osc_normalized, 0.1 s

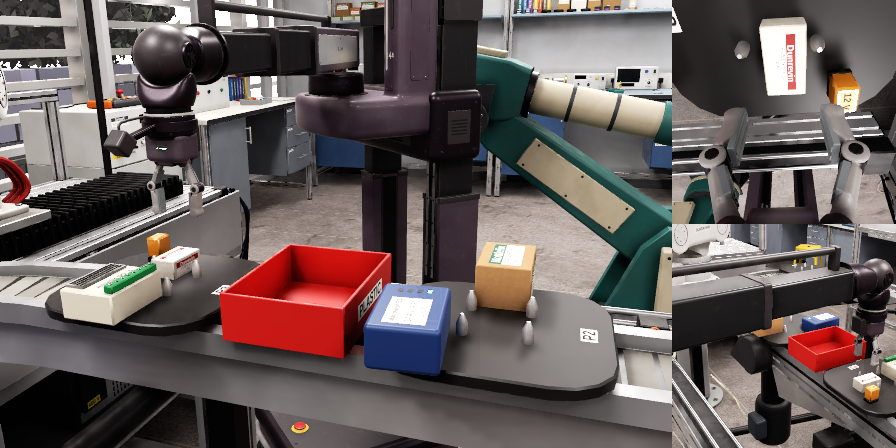R 587 654 103, 0 0 -100, 68 -73 0, 46. Camera 729 1471 304, -40 -88 -27, -91 42 -2

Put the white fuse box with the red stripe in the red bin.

[0.000, 0.000, 0.000, 0.000, 0.000, 0.000, -0.31]
